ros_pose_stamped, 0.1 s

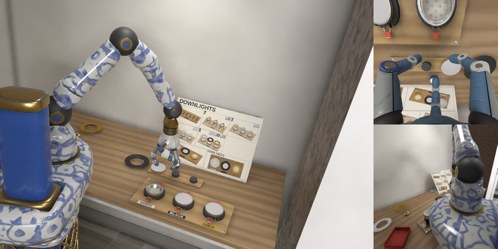R 225 -397 89, 0 -1 -100, 71 70 -1, 64, tips 0 -40 146, 34 20 146, -34 20 147. Base. Camera -986 -443 899, 89 -1 -45, 5 -99 13
pose: {position: {x: 0.2252, y: -0.3968, z: 0.0889}, orientation: {x: -0.387, y: -0.922, z: 0.003, w: 0.000}}
gripper: {position: 0.0637}
thumb: {thumb_x: 0.0000, thumb_y: -0.0401, thumb_z: 0.1462}
index: {index_x: 0.0345, index_y: 0.0199, index_z: 0.1464}
middle: {middle_x: -0.0343, middle_y: 0.0199, middle_z: 0.1465}
base: {forward: 0.0000, left: 0.0000, turn_left: 0.000}

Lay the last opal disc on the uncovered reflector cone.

pose: {position: {x: 0.2675, y: -0.3704, z: 0.0810}, orientation: {x: -0.387, y: -0.922, z: 0.000, w: 0.000}}
gripper: {position: 0.0660}
thumb: {thumb_x: 0.0000, thumb_y: -0.0411, thumb_z: 0.1462}
index: {index_x: 0.0348, index_y: 0.0202, index_z: 0.1464}
middle: {middle_x: -0.0346, middle_y: 0.0201, middle_z: 0.1466}
base: {forward: -0.0001, left: 0.0001, turn_left: 0.000}
